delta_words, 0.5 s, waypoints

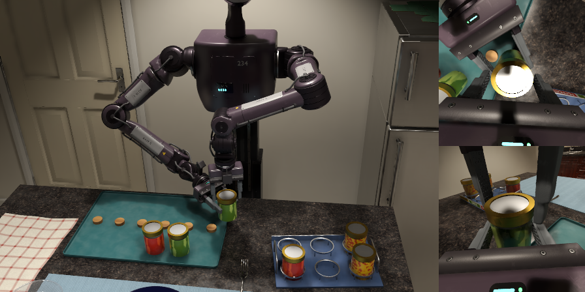R -16 999 1338, 64 21 -74, -76 0 -65, 63. L -16 958 1338, 0 100 0, 99 0 12, 77. Base. Camera 1101, -2 49 87, 100 4 0

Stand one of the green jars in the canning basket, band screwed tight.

R up 1 tipaway 0 close 13 L right 0 ccw 6 close 21 B500500500
